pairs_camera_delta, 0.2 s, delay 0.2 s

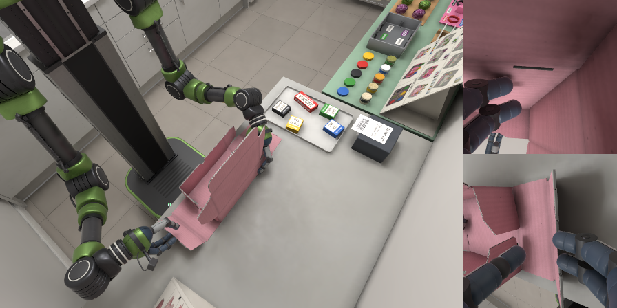R -176 234 768, 59 2 81, -40 87 28, 26, tips 0 -21 145, 12 20 146, -12 23 146. L 69 45 911, -22 94 25, 87 31 -38, 45, tips 0 35 145, 12 -32 144, -12 -24 145. Base. Camera 844, -9 -49 -87

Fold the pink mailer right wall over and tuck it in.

R: position x=+27 y=-56 z=-19 rotation rx=+0.9 ry=-0.3 rz=-0.4 grip=-5 thumb thumb_x=+0 thumb_y=+0 thumb_z=+0 index index_x=+0 index_y=+0 index_z=+1 middle middle_x=+0 middle_y=-9 middle_z=-1 | L: position x=+1 y=+7 z=+12 rotation rx=-0.1 ry=+0.9 rz=-0.5 grip=-13 thumb thumb_x=+0 thumb_y=-3 thumb_z=+0 index index_x=+0 index_y=+2 index_z=+2 middle middle_x=+0 middle_y=-3 middle_z=+1 | base forward=+0 left=+0 turn_left=+0.0
